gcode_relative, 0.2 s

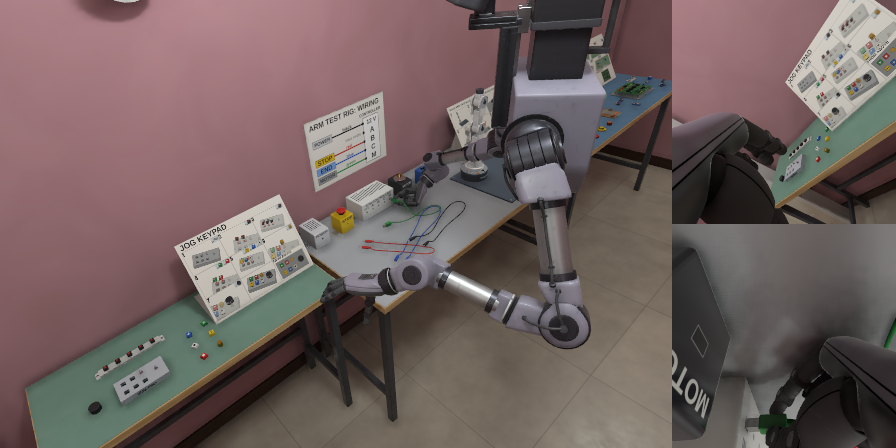R 471 -467 43, 94 33 -4, -16 34 -93, 0, tips 15 36 124, 21 57 125, 5 45 63, -12 43 56, -28 41 51. L 442 383 263, 43 27 -86, -89 26 -37, 96, tips 15 12 123, 26 -105 124, 5 -106 125, -16 -106 122, -40 -102 103. Base. Camera 161 1093 1067, 30 -76 -58, -95 -28 -12

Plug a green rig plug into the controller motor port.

T1 G91 G1 X2.4 Y-2.0 Z0.5 A0.0 B0.0 C0.0 S0.0
